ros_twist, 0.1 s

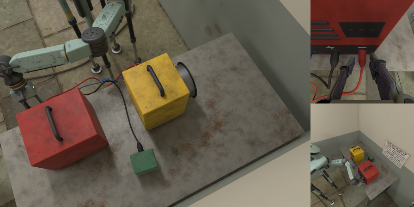R 332 -666 79, 51 -22 -83, -40 -92 -1, 40. Base. Camera 956 -582 1082, -23 26 -94, 77 63 -1

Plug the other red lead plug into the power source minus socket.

twist: {linear: {x: -0.094, y: 0.046, z: 0.156}, angular: {x: -0.04, y: -0.03, z: 0.08}}
gripper: {position: 0.040}
cmd_vel: {linear: {x: 0.000, y: 0.000}, angular: {z: 0.00}}
